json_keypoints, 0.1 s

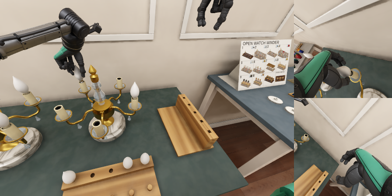R 536 -329 464, 1 0 -100, 98 20 1, 44, tips 15 17 124, 24 76 125, 6 76 125, -10 40 66, -21 39 60. L 682 150 254, -2 -2 -100, -65 -76 2, 40, tips 15 -19 124, 23 -75 125, 6 -74 125, -10 -40 65, -21 -40 57. Base. Head -14 32. Camera 154 -22 519, 73 -21 -65, -24 -97 4
{"right": {"points": [535.6, -329.7, 584.4, 505.2, -335.5, 464.2, 567.6, -322.7, 464.7], "thumb": [14.6, 17.5, 124.1], "index": [23.7, 76.1, 125.3], "middle": [5.9, 76.2, 125.0], "ring": [-9.9, 40.0, 66.0], "little": [-21.4, 38.7, 59.7]}, "left": {"points": [684.2, 151.8, 374.3, 662.7, 126.7, 255.1, 701.8, 172.6, 253.6], "thumb": [14.9, -19.1, 124.2], "index": [23.5, -74.6, 125.5], "middle": [6.3, -74.3, 125.0], "ring": [-9.6, -40.3, 64.5], "little": [-21.3, -39.6, 57.4]}, "base": [0.0, 0.0, 0.000], "head": [-0.250, 0.556]}

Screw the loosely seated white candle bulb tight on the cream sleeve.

{"right": {"points": [535.6, -330.1, 584.4, 504.9, -335.9, 464.2, 568.0, -323.0, 464.6], "thumb": [14.7, 17.3, 124.1], "index": [23.3, 76.9, 125.2], "middle": [5.9, 76.3, 125.0], "little": [-21.2, 38.7, 59.8]}, "left": {"points": [682.5, 149.5, 373.9, 665.3, 122.0, 254.5, 694.9, 174.4, 253.3], "thumb": [15.1, -18.7, 124.3], "index": [23.5, -75.0, 125.5], "middle": [6.3, -74.4, 125.0], "ring": [-9.6, -40.4, 65.1], "little": [-21.2, -39.7, 58.2]}, "base": [-0.1, -0.1, 0.000]}
